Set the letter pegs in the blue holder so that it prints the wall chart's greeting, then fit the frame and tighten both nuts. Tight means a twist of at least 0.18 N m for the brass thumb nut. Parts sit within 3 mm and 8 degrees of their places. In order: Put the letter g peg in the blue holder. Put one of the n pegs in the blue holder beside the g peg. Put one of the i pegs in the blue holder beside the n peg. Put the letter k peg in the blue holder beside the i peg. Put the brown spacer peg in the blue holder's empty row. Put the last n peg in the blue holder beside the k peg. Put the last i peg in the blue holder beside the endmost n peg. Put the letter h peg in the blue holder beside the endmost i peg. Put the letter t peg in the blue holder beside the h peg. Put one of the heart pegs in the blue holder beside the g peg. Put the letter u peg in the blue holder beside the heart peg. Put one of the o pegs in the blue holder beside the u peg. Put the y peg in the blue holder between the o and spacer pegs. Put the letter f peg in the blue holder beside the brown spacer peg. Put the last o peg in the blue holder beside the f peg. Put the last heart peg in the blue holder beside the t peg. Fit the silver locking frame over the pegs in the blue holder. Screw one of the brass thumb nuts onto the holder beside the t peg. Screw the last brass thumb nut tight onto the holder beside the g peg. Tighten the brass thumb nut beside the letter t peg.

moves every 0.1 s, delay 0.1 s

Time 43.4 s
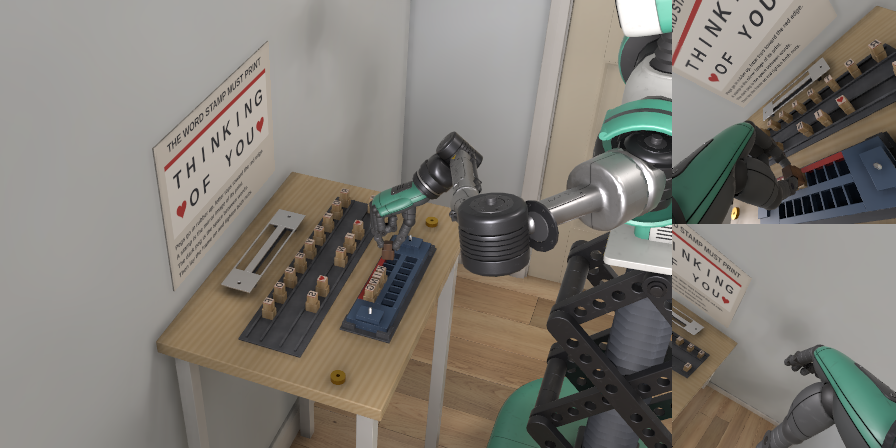C537 R560668658500600499408501538096t515488623i521606624m504606625r487607622l472604602e663630676 L525754568493598484596502472005t516468624i516441625m507455563r490458556l478458551e556688483

L508523495t500494499i500505499l501501502
L501517499t501494498i501506498
L499507500
Lt501496499i501504499m500500501
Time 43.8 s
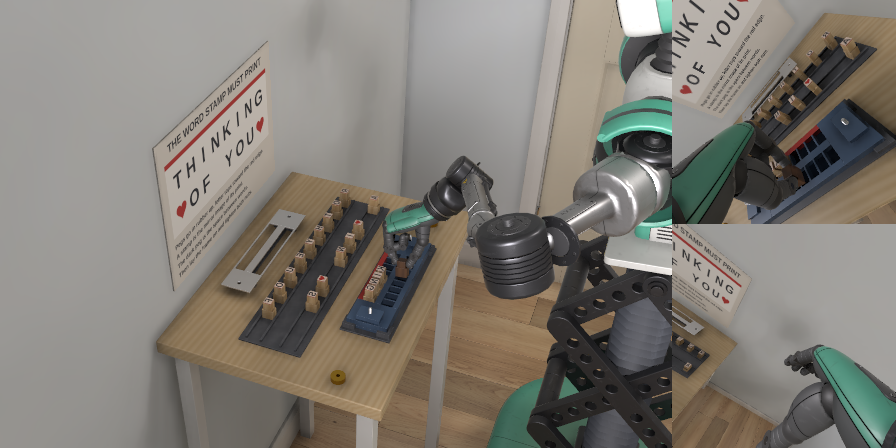C537 R560668658501600499408501538096t515488623i521606624m504606625r487607622l472604602e663630676 L528761566493598484592500461004t516467624i516440625m507456566r490458559l479459553e558690481

Lt500495499i500505499r500501501l500500501
Lt501491498i501508498
Lm500500498r500500499l500500499
Lt500493498i501507498r500499498
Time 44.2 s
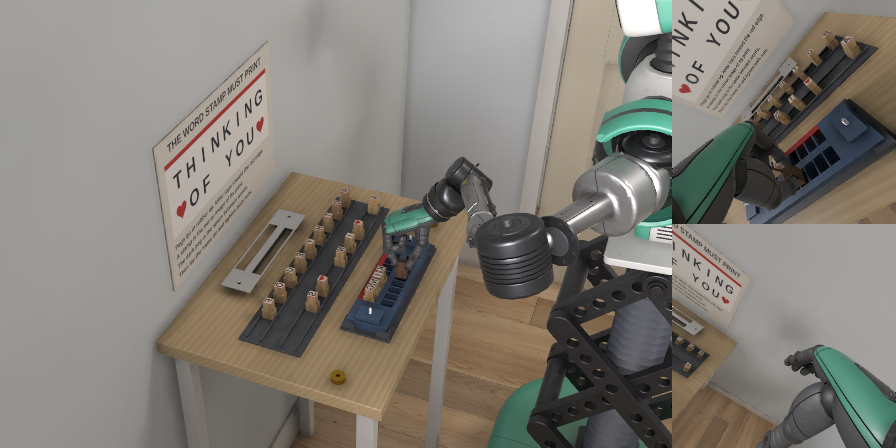C537 R560668658500600499408501538096t515488623i521606624m504606625r487607622l472604602e663630676 L528761566493598484592500461004t516467624i516440625m507456566r490459559l478459554e558690481

L499499501t500495499i501505499m500500499
Lt500496499i500504499m500500501r500500501l501500500
Lt500497499i500503499m500500503r500501502l501500502
Lt500498499m500500504r500501503l501501503
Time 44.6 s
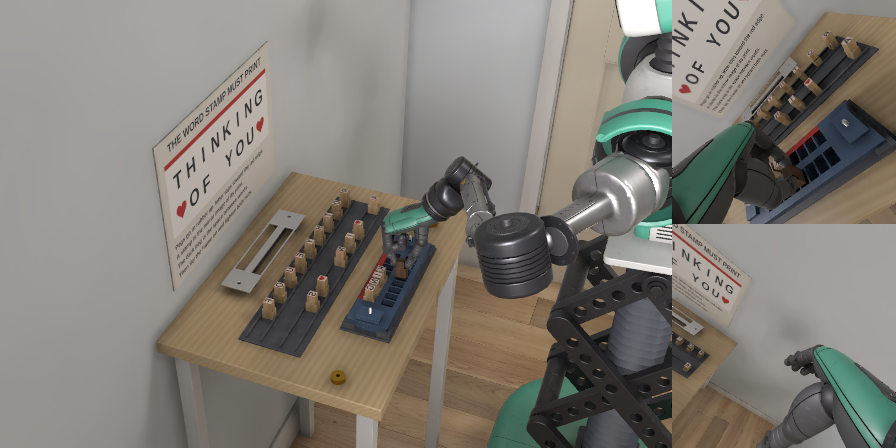C537 R560668658501600499408501538096t515488623i521606624m504606625r487607622l472604602e663630676 L528761566493598484592500461004t516467624i516440626m507456565r490458558l479459553e558690481

Li500502499r500501503l500501503
Lt500498500m499500503r500501503
L501501500t500495499i501505499
L501503500500501499500t500491498i501509498m500500499r500499499l500500499
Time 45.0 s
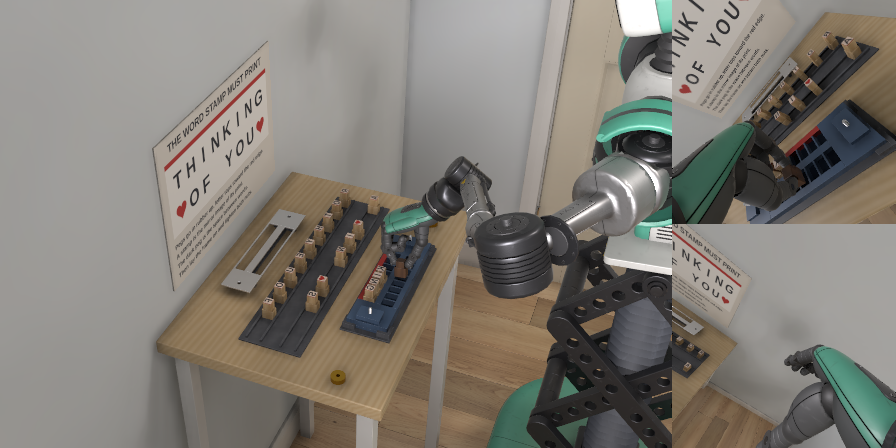C537 R560668658501600499408501538096t515488623i521606624m504606625r487607622l472604602e663630676 L528761566493598484592500461005t516468624i516440625m507456569r490459562l479460556e558690481

L501504501499502498500m500500497r500500497l501499498
L499503503t501493498i501506498r500500497
L499502502503500500500t501495499i501504499m500500498r500499498
L501503497509500502500t500496499i500503499m500500499r500499500
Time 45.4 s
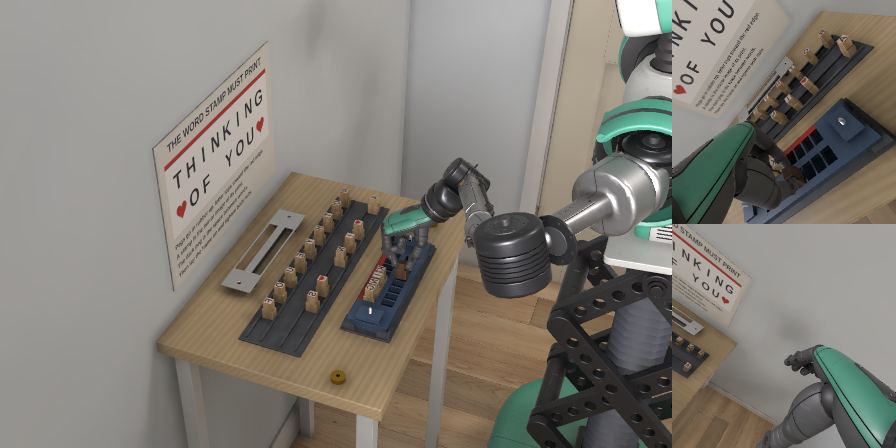C537 R560668658500600499408501538096t515488623i521606624m504606625r487607622l472604602e663630676 L528762567495598483591498460004t516468624i516441626m506456567r490459560l479460554e557690482

L502506493513500503500t500497499i500503499m500500501r500500501l500501501
L502508492515500504500t500498499i500502499m500500503r500500502l500501502
L502507494512500503500r500501502l500501502
Lt500498500m500500503r500500502l500500502
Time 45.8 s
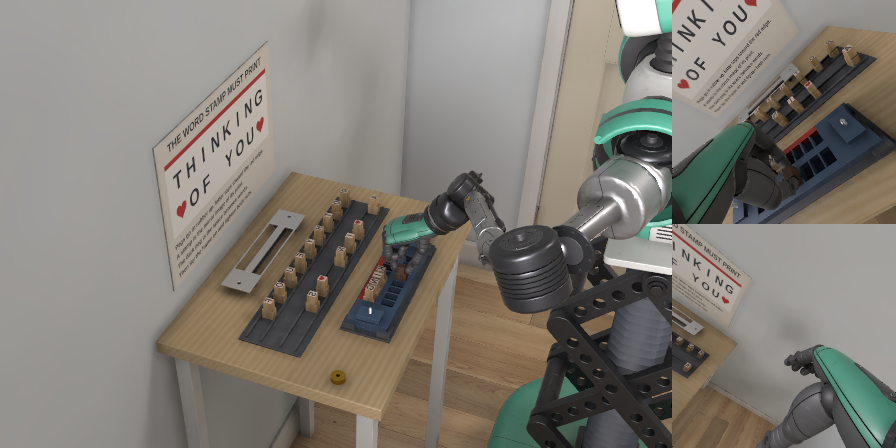C537 R560668658500600499408501538096t515488623i521606624m504606625r487607622l472604602e663630676 L528765565490600501591509460005t516468624i516440625m506456569r490459561l479460555e565692473

L500501500502500500500t500495499i500505499
L500500500t500491498i501509498m500500499r499499499l500500499
Li501508498m500500497r499500497l500500498
Lt501495499i501505499m500500498r500500498
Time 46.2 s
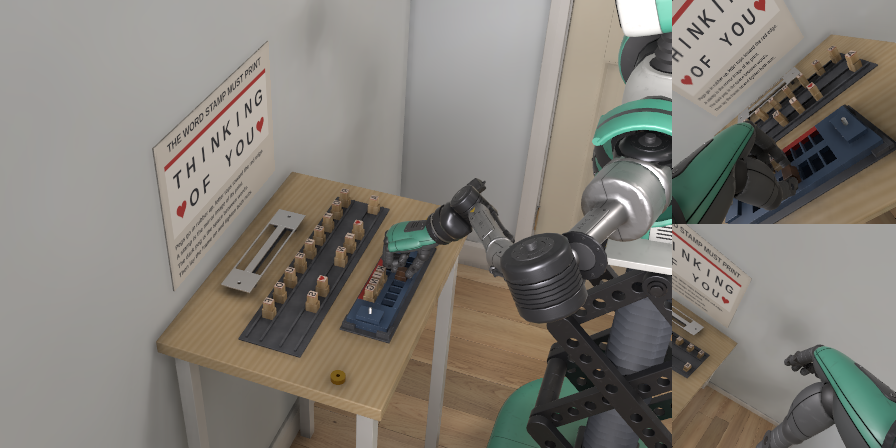C537 R560668658501600499408501538096t515488623i521606624m504606625r487607622l472604602e663630676 L528765565490599504591511461004t515467624i516441626m506456570r490459562l478460556e566692472

Lt500499500i500501500m500500501r501500501l500500501
Lt500501500i500499500m500500502
Lt500502500i500499500m500500502r500500502
Lt500503500i500498500
Lt500503500i500497500
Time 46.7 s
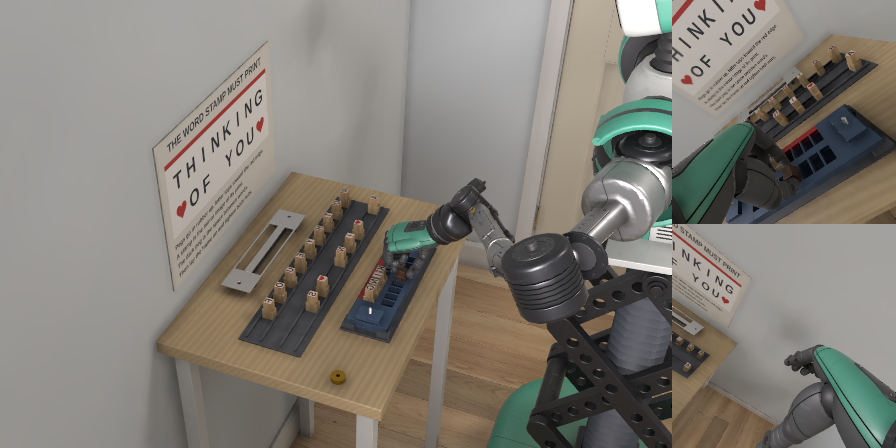C537 R560668658501600499408501538096t515488623i521606624m504606625r487607622l472604602e663630676 L528765565490599504591511461007t515470625i516439626m507456571r490459562l478460557e566692472

Lt500503500
Lt500501500i499497500m500500501r500500501l500500501
Lm500500502r500500502l500500502
hold
L500498500m500500502r500500502
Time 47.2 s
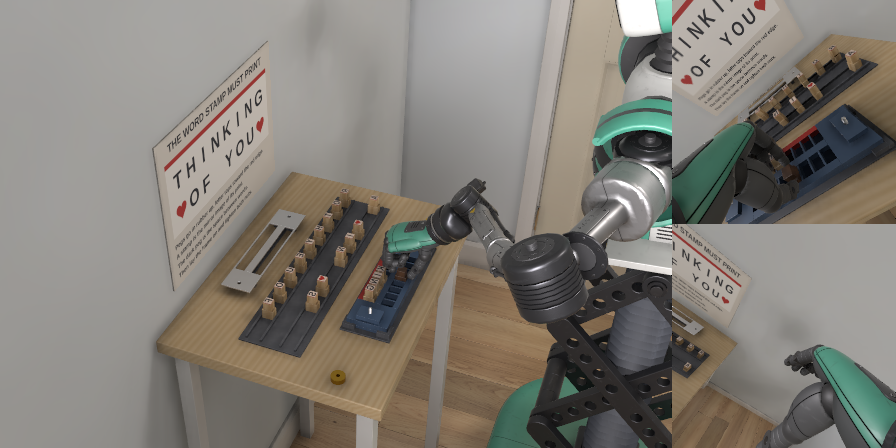C537 R560668658501600499408501538096t515488623i521606624m504606625r487607622l472604602e663630676 L528765565490599504591511461011t515472625i515435626m507456572r490459564l478460558e566692472

L500490500l501500501
L499481501i500500499r500501501
L495479503
L489483506m500500501l500501501
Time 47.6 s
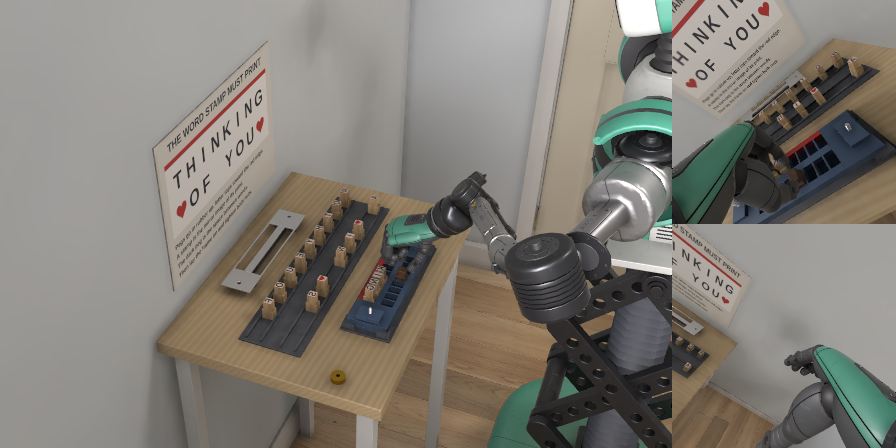C537 R560668658500600499408501538096t515488623i521606624m504606625r487607622l472604602e663630676 L528759565490599504591511461011t515472625i515436625m507456574r490460566l479460559e567691472

L478489511499500498500e485492514
L468494516498499496500
L461497520498499495500
L460500522498499495500
